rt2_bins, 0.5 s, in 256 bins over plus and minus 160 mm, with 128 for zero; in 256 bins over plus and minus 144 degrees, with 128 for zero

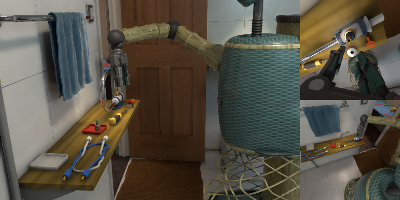R 640 -269 129, -9 17 -98, -82 -57 -2, 34. Base. Camera 573 1246 457, -5 -96 -27, -100 6 -4

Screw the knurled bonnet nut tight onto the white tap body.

0 106 141 91 121 123 164 118 128 128 128
